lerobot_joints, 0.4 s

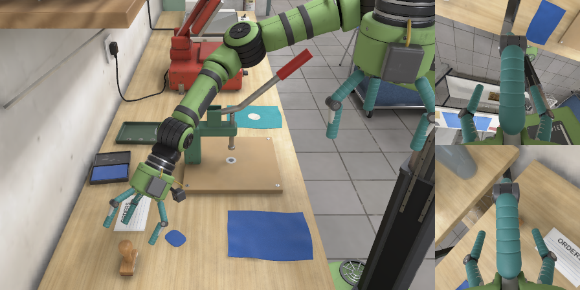R joints 63 47 -91 58 76 -16 -7, 681 -368 100, 72 11 -68, 36 -90 24, 102. L joints 113 9 -92 73 112 -98 65, 486 -6 431, 0 0 -100, 0 -100 0, 102. Torso joints 893. Camera 914 136 694, -58 -58 -58, -71 71 0
{"right_j1.pos": 63.0, "right_j2.pos": 47.3, "right_j3.pos": -91.3, "right_j4.pos": 57.9, "right_j5.pos": 75.7, "right_j6.pos": -15.9, "right_j7.pos": -7.1, "right_grip.pos": 100, "left_j1.pos": 113.4, "left_j2.pos": 9.0, "left_j3.pos": -92.2, "left_j4.pos": 73.3, "left_j5.pos": 111.8, "left_j6.pos": -98.0, "left_j7.pos": 65.4, "left_grip.pos": 100, "t1.pos": 893.2}

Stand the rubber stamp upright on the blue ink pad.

{"right_j1.pos": 56.8, "right_j2.pos": 37.7, "right_j3.pos": -82.9, "right_j4.pos": 40.7, "right_j5.pos": 97.6, "right_j6.pos": -15.2, "right_j7.pos": -36.6, "right_grip.pos": 100, "left_j1.pos": 113.5, "left_j2.pos": 9.0, "left_j3.pos": -92.1, "left_j4.pos": 73.5, "left_j5.pos": 111.9, "left_j6.pos": -98.0, "left_j7.pos": 65.5, "left_grip.pos": 100, "t1.pos": 893.2}
